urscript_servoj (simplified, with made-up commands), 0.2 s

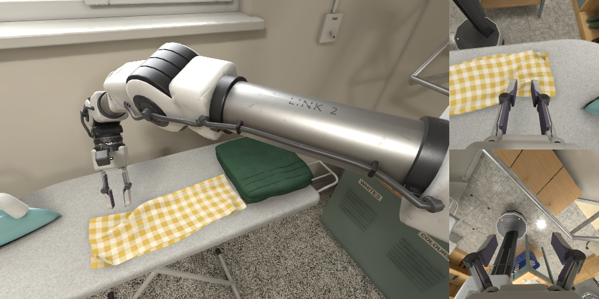R joints 154 0 88 0 -66 0, 564 -247 1330, 0 0 -100, 0 -100 0, 96. L joints 108 81 40 -39 -85 -25, 137 807 972, -45 -32 -83, -58 81 0, 27. Torso joints 810. Camera -124 451 1461, 72 24 -64, 35 -94 4
right: servoj([2.6879, 0.0044, 1.5278, -0.0034, -1.1603, -0.0007])
right: rq_move(0)
left: servoj([1.8887, 1.4082, 0.6949, -0.6786, -1.4809, -0.4441])
left: rq_move(184)
set_torso([0.810])

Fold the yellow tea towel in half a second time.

left: servoj([2.0813, 1.3993, 0.7591, -0.7842, -1.5698, -0.2697])
